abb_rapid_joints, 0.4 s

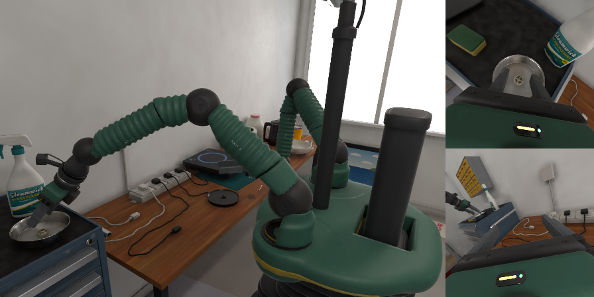R joints 39 46 15 143 117 79 -3, 490 -135 255, 80 60 -8, 58 -80 -16, 110. L joints 12 42 -25 80 38 24 154, 664 515 286, 57 30 -77, 47 -88 0, 54. Torso joints 643. Base. Camera -156 838 748, 52 -79 -33, -83 -55 2
T_ROB_R: MoveAbsJ [39.3,46.5,15.4,142.9,117.2,79.3,-3.5], vmax, fine, tool0;
T_ROB_R: g_MoveTo 110.0;
T_ROB_L: MoveAbsJ [11.8,42.1,-25.2,79.7,37.8,24.2,153.7], vmax, fine, tool0;
T_ROB_L: g_MoveTo 53.7;
Set_torso [642.8];
Set_base [0.0,0.0,0.0];

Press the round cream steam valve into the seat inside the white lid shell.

T_ROB_R: MoveAbsJ [39.3,46.5,15.4,142.9,117.2,79.4,-3.5], vmax, fine, tool0;
T_ROB_L: MoveAbsJ [13.8,46.9,-21.7,78.6,40.4,19.6,151.2], vmax, fine, tool0;
